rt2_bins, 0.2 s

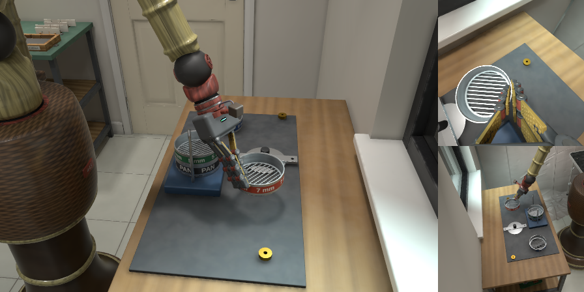R 640 -104 123, 41 -28 -87, -56 -83 0, 2. Base. Camera 696 -813 709, -12 81 -57, 99 13 -3

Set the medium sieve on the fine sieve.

0 114 138 160 128 128 128 255 128 128 128
